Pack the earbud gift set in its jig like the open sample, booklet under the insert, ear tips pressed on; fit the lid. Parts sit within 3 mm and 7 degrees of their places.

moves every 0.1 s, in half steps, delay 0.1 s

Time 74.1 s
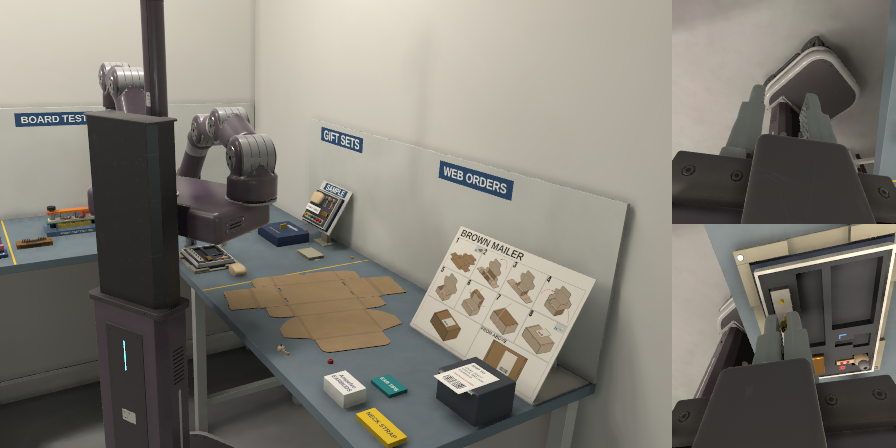C517 R386672733500600500585500553007e413568689 L338664720500600500599500513035e338536719

L502498497
R502500497
hold
hold
R501508496
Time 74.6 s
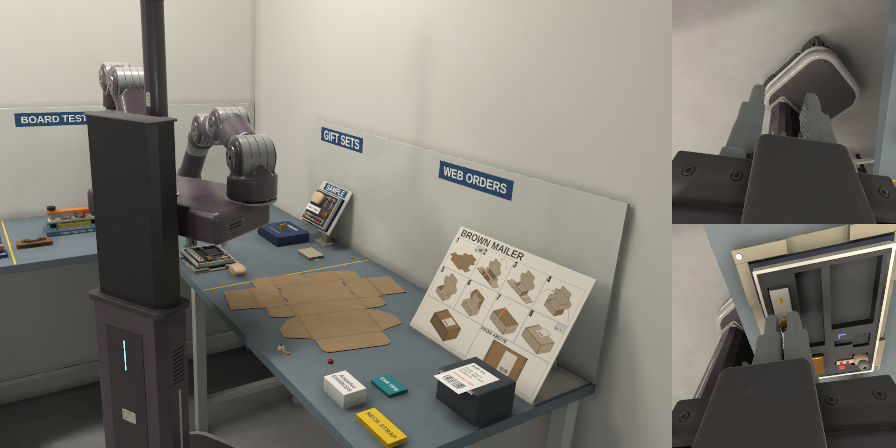C517 R387672733500600500585500553007e413568689 L338664719500600500599500513035e338536719

R502520494
R502518494
R504512495
R504518495
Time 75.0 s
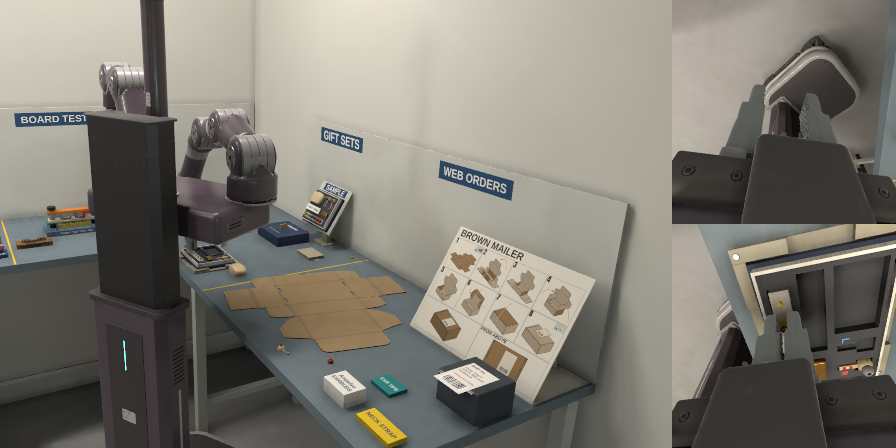C517 R387675732500600500585500553008e413570689 L338664719500600500599500513035e338536719

R505526494
R506522492
R505514494498500499495
R504504495498500499495
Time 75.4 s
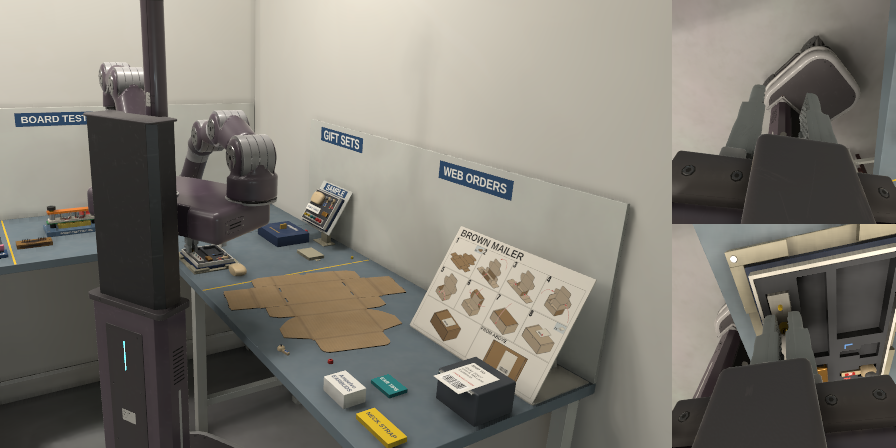C517 R387678732500600501585500553009e413572689 L338664719500600500599500513035e338537719

R502496497498500499495
R502494497
R501494498500500500510
R501496498500500500505
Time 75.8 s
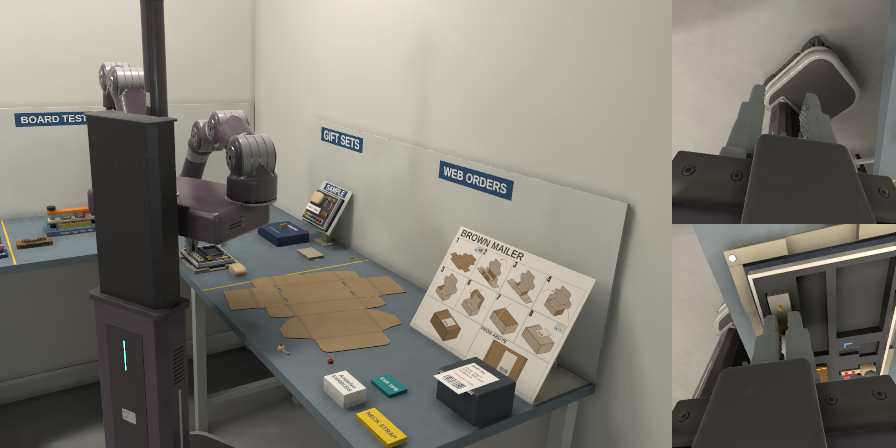C517 R387677732500600500585500553009e413572689 L338664719500600500599500513035e338537719

hold
hold
hold
hold
R501486496 L512492507500500500497
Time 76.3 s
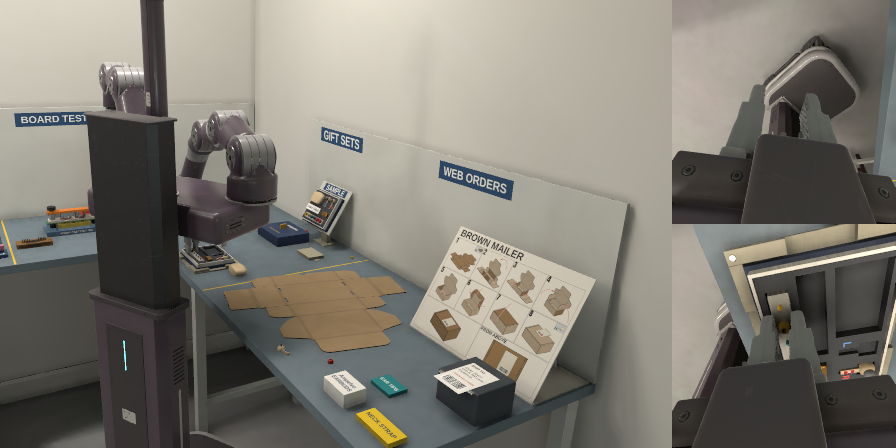C517 R387677732500600499585500553014e413572689 L338664719500600500599500513035e338536719

R502474497 L525486520500502500500
R510470497500504500500 L549486541500504500500
R522470495500512500500 L570490560500506500500
R550464489500522500500e507482501 L584502574500508500500e579506552
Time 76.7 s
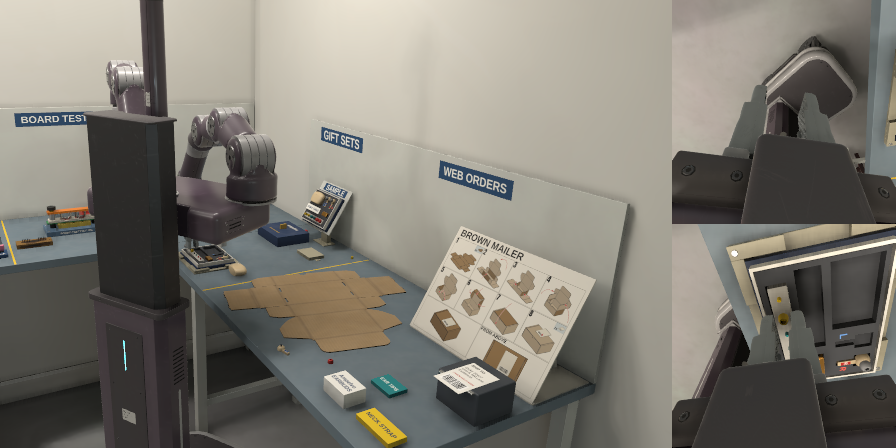C517 R388673732500600500585500552014e413568689 L344662724500600500599500512032e345535722

R578460483500528500516 L586514581501508498500
R599462479502534501500 L589526584501508498500
R611470476500538500500 L589532581501508498500
R614474476498540499500 L581536578
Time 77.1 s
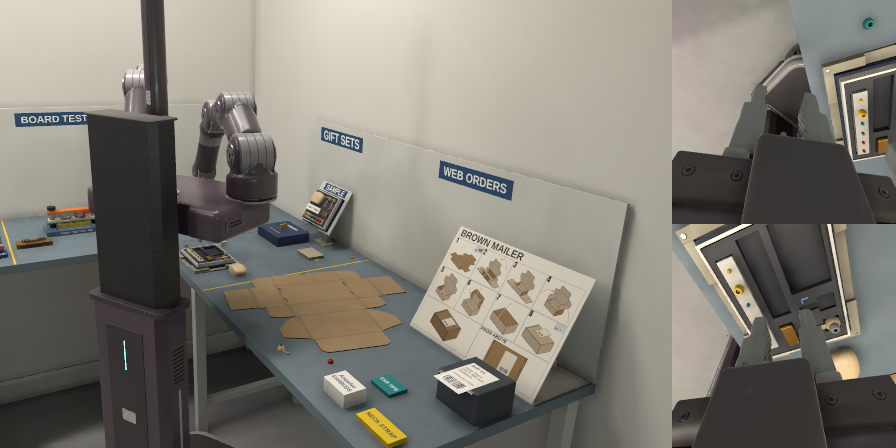C517 R403666729500600500594500534030e422556688 L362666741500600499600500506032e363538732

R615480474498540499500 L572538570502504501500
R617486475500538500500 L553532550
R617490475501538498500 L532520528
R616492472500538497500 L515508510
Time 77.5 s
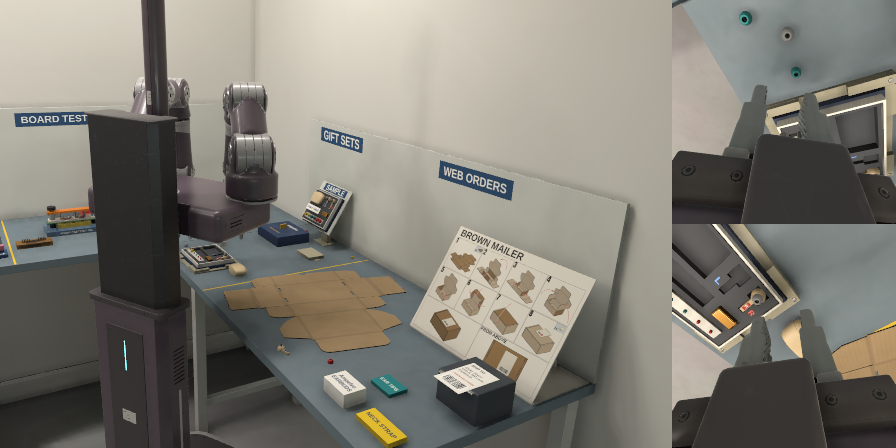C517 R427661724499600500600501505030e437546687 L377674755499600499600501503032e376548738

R618494474498534499500
R618498474498524499500 L500498500
R618504477500516497500 L500498500501500498500
R610510478
